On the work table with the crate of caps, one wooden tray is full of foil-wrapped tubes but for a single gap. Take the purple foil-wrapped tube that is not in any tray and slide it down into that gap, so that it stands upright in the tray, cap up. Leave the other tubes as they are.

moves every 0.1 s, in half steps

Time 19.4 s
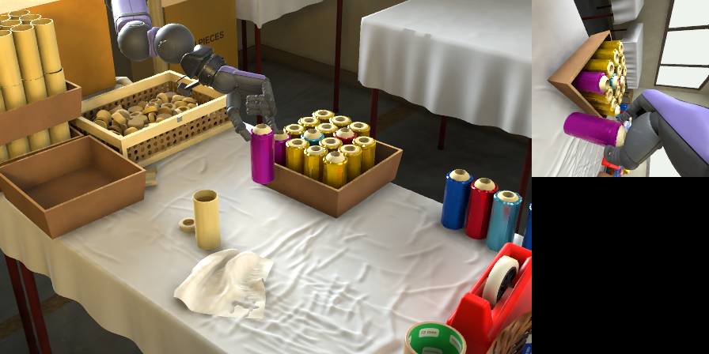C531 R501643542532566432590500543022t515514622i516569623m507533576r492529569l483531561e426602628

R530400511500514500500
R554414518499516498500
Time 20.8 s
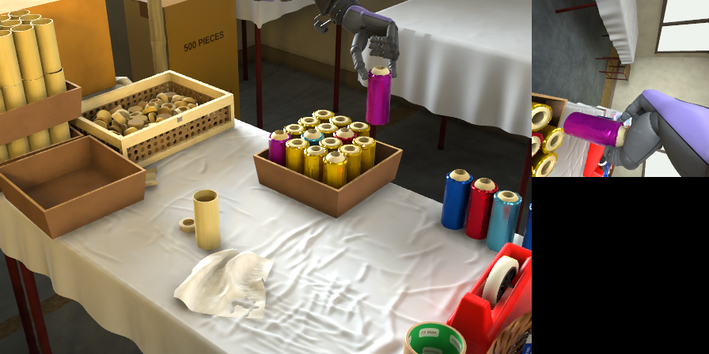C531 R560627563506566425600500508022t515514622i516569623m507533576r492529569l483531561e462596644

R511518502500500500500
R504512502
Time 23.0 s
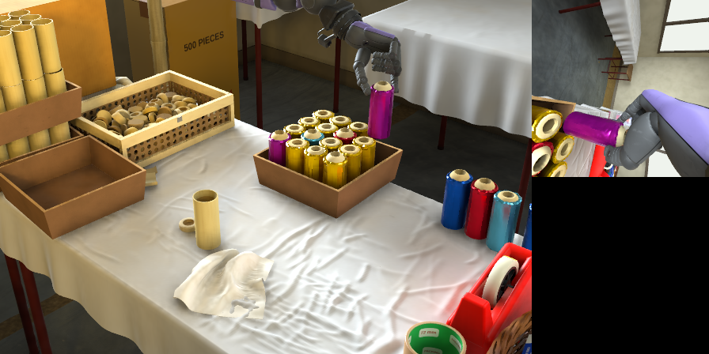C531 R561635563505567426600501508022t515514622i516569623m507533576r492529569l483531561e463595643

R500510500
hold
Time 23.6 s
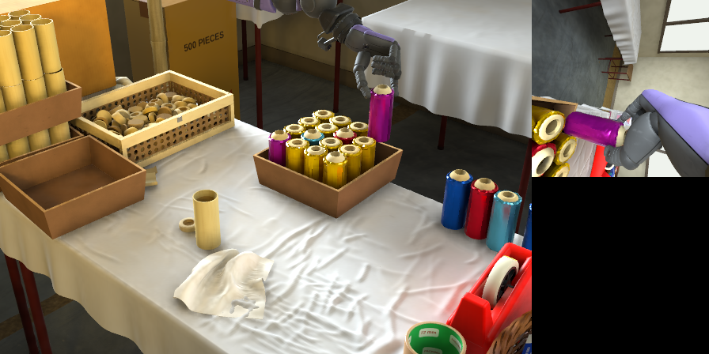C531 R561637563505567426600501508022t515514622i516569623m507533576r492529569l483531561e463595643

R500542500
R502552499
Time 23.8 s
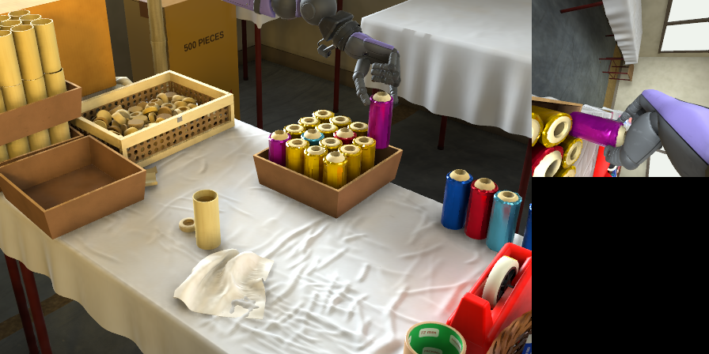C531 R561642563505567426600501508022t515514622i516569623m507533576r492529569l483531561e464595643

R500556500
R498554501
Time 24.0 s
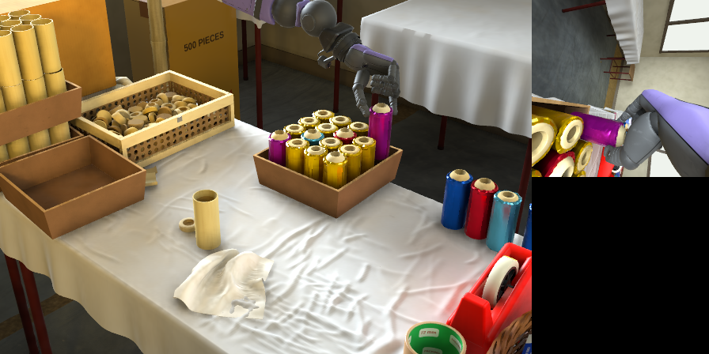C531 R561648563505567426600501508022t515514622i516569623m507533576r492529569l483531561e465594642

R500544500
R502534499
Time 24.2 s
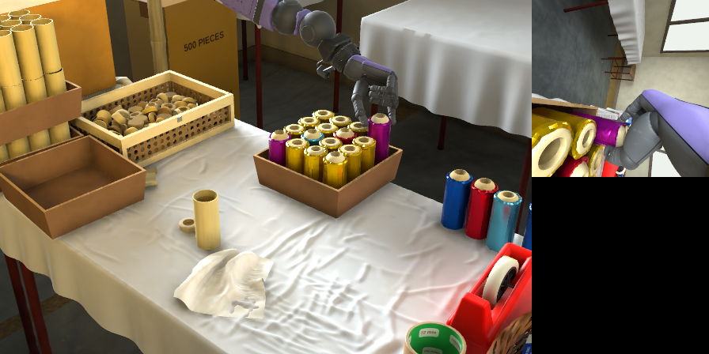C531 R561652563505567426600501508022t515514622i516569623m507533576r492529569l483531561e466592641

R502526499
R498520501
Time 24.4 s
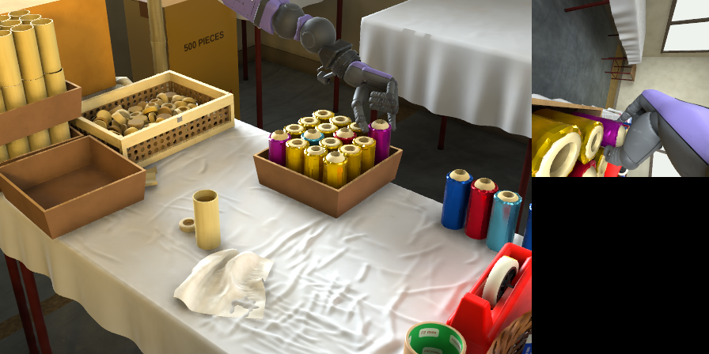C531 R561656563505567426600501508022t515514622i516569623m507533576r492529569l483531561e467591640

R500510500
R500508500
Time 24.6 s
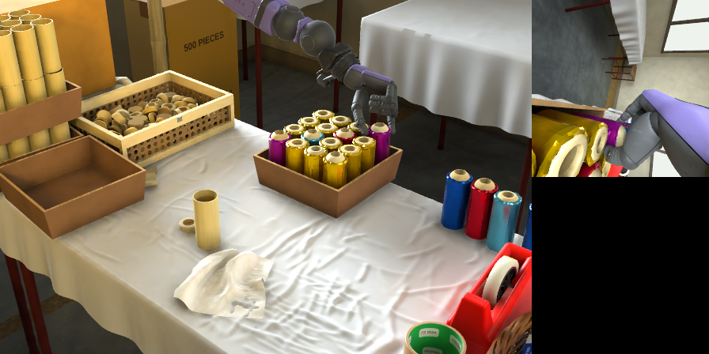C531 R561658563505567426600501508022t515514622i516569623m507533576r492529569l483531561e467590640

hold
hold
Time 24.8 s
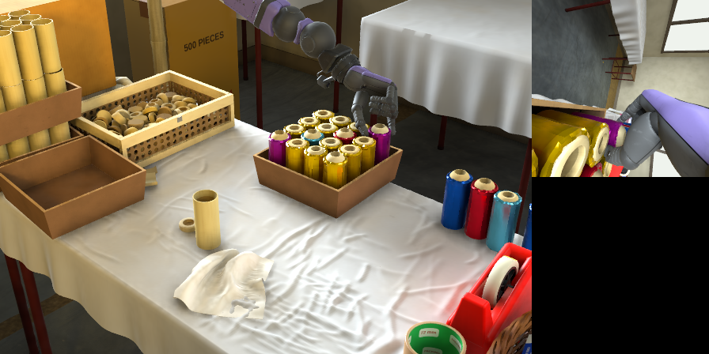C531 R561658563505567426600501508022t515514622i516569623m507533576r492529569l483531561e468590640

hold
Rt499502500i500496500r500500499
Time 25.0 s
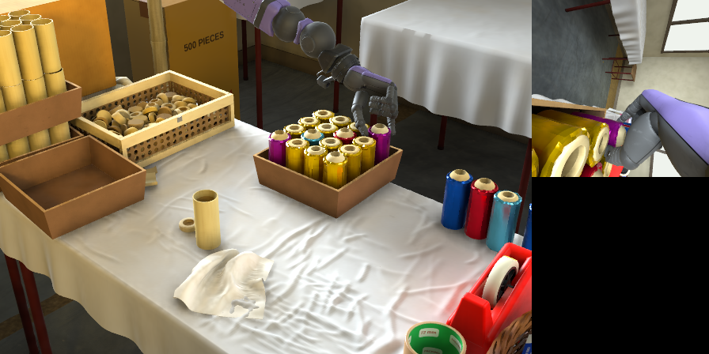C531 R561658563505567426600501508022t515514622i516569623m507533576r492529569l483531561e468590640

Rt500501500i500501500r500500501l500500501
Rt500498500i500502500r499500500l499500500
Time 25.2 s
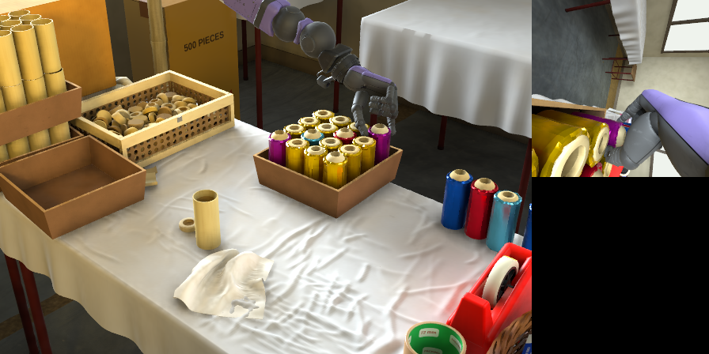C531 R561658563505567426600501508023t515513623i515569623m507533576r492529569l483531561e468590640

Rt500497500i500503500r500500499l500500499
Rt500496500i500504500r500500499l501500500
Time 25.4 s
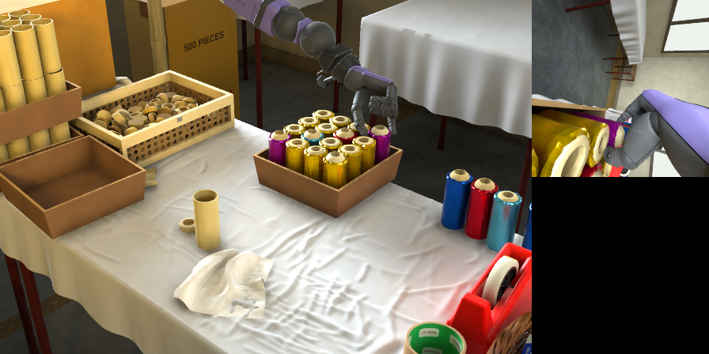C531 R561658563505567426600501508025t515512622i516570623m507533576r491529569l482531561e468590640

Rt500493500i500511500m500501503r500500502l501500502
Rt500496500i500513500m500502507r500500504l500501506
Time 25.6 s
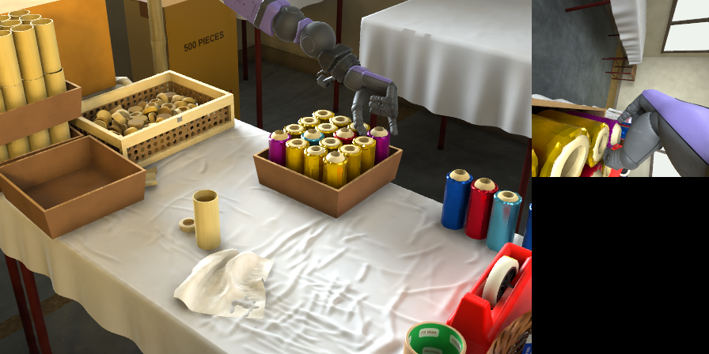C531 R561658563505567426600501508030t515509623i515574623m507533576r492529569l483530561e468590640

Rt500500499m499502507r500500505l500501505
Rt500503500m499502507r500500504l500501505
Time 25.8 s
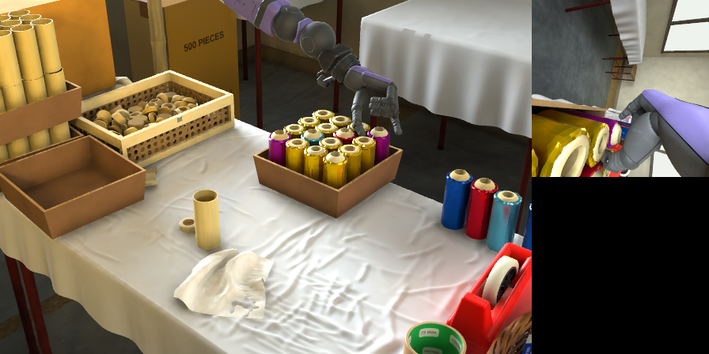C531 R561658563505567426600501508037t515507622i516583623m507535581r492529573l482531565e468590640

Rt500504500m499502505r500501503l500501504
R500492500m500501503r500501502
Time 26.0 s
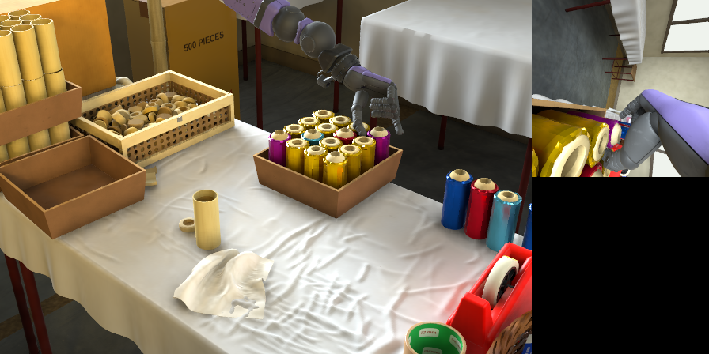C531 R561658563505567426600501508036t515509622i516584623m506536585r492530575l482531567e468590640

R501480502m500501502r500501502
R499454506r500501502l500501502
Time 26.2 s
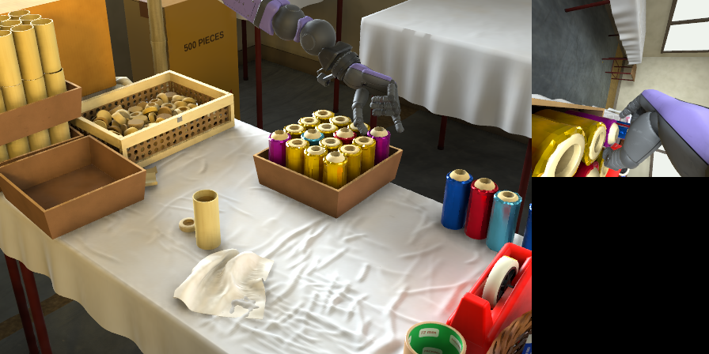C531 R561656563505567426600501508035t515510622i516584623m506536586r492530577l482532568e467591641

R499422513l500501502
R498402526
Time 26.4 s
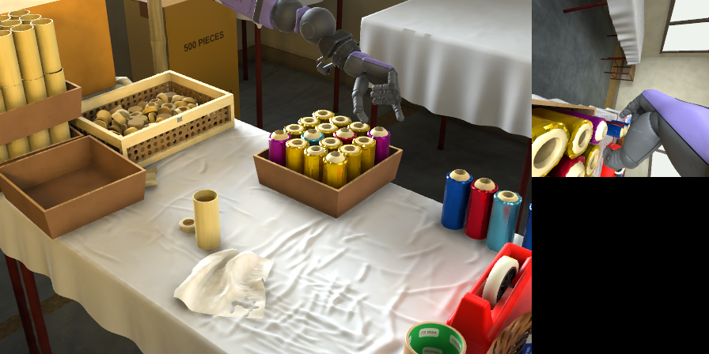C531 R561648564505567426600501508035t515511622i516584623m506536587r492531578l482532569e464594643

R498400536
R495414542l500500501
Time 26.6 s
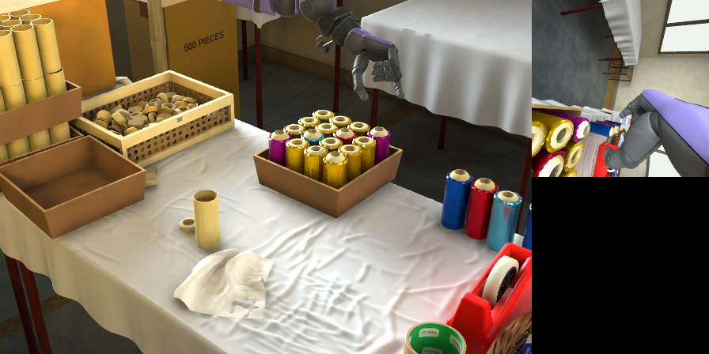C531 R561637568505567426600501508034t515511622i516584623m506536587r492531578l482533570e462597647

R497430541
R498456528
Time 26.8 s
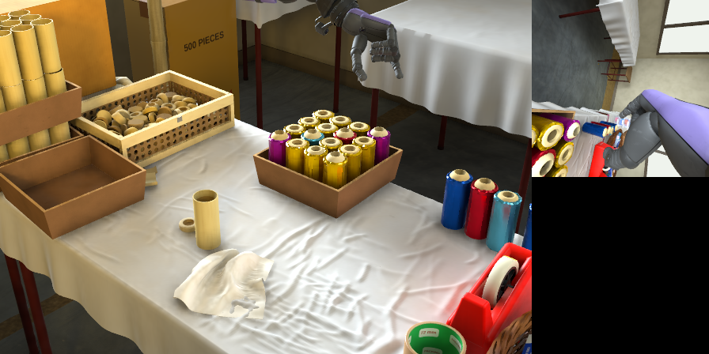C531 R560629573505567426600501508034t515511622i516584623m506536587r492531578l482532570e461599649

R501480512
hold
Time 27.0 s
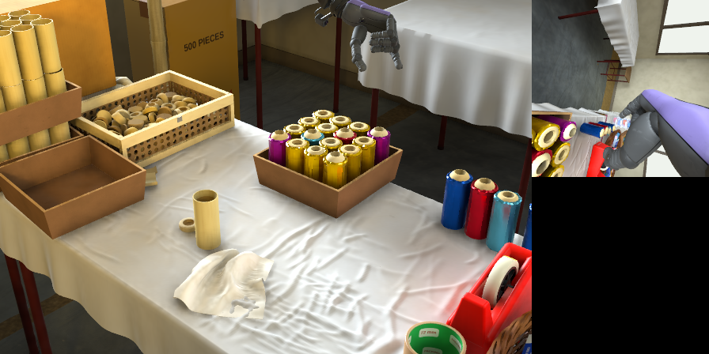C531 R560627574505567426600501508034t515511622i516585623m506536587r492531578l482532570e461599650

hold
hold
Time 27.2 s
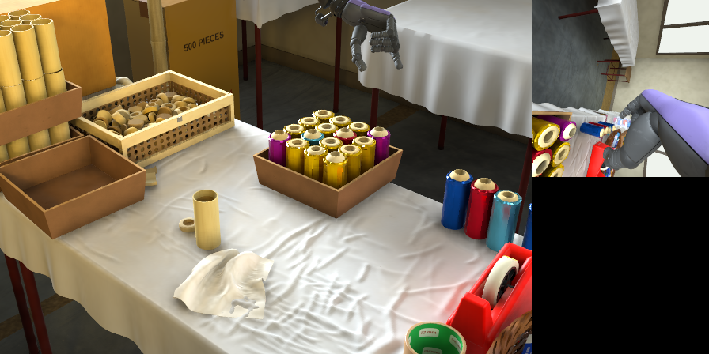C531 R560627574505567426600501508034t515511622i516585623m506536587r492531578l482532570e461599650

hold
hold
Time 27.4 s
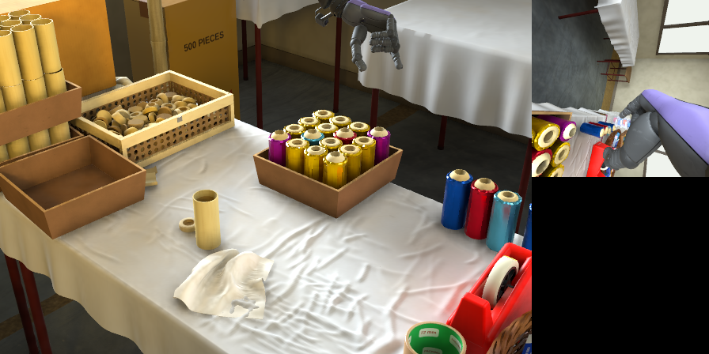C531 R560627574505567426600501508034t515511622i516585623m506536587r492531578l482532570e461599650

hold
hold
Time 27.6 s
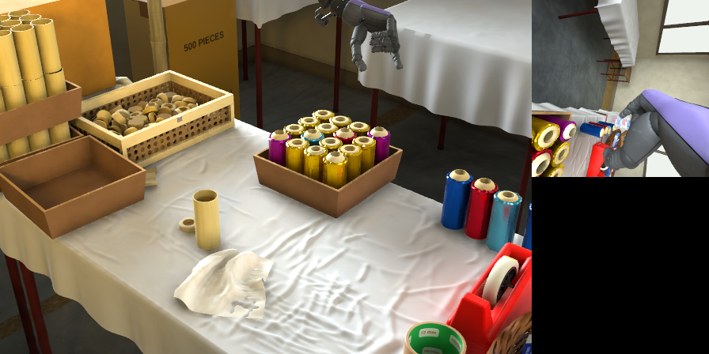C531 R560627574505567426600501508034t515511622i516585623m506536587r492531578l482532570e461599650

hold
hold
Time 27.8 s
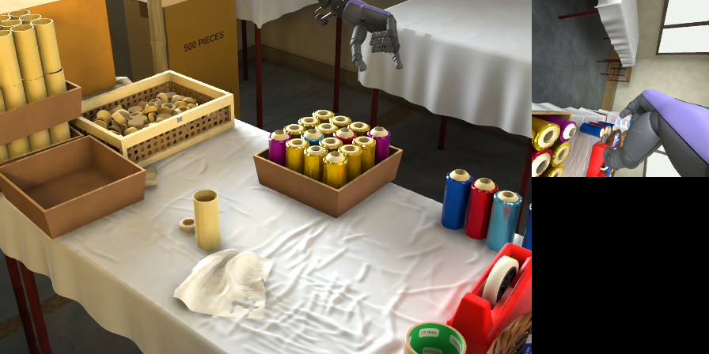C531 R560627574505567426600501508034t515511622i516585623m506536587r492531578l482532570e461599650

done
